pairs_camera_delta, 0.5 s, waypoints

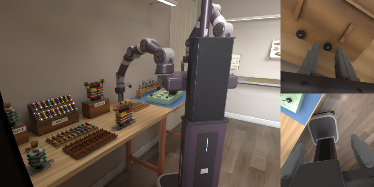R 394 -179 1430, 0 97 26, 99 -4 15, 94. L -172 61 1555, 0 97 26, -34 24 -91, 34. Base. Camera 498, 0 -97 -26

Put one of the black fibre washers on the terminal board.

R: position x=+0 y=+0 z=+0 | L: position x=+1 y=+17 z=+3 | base forward=+0 left=+0 turn_left=+0.0
